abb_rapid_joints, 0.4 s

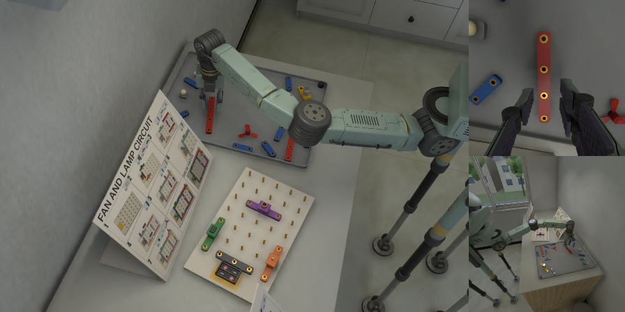R joints -27 99 89 59 82 96 45, 877 -33 70, -1 0 -100, -97 -23 1, 33. Torso joints 577. Base. Camera 554 939 1227, 14 -56 -82, -96 -28 3
MoveAbsJ [-26.8,99.5,88.9,58.7,82.3,96.4,44.5], vmax, fine, tool0;
g_MoveTo 33.4;
Set_torso [576.8];
Set_base [0.0,0.0,0.0];

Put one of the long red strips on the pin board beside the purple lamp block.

MoveAbsJ [-26.6,99.1,89.0,58.8,82.7,95.6,44.3], vmax, fine, tool0;
Set_base [0.0,0.1,0.0];
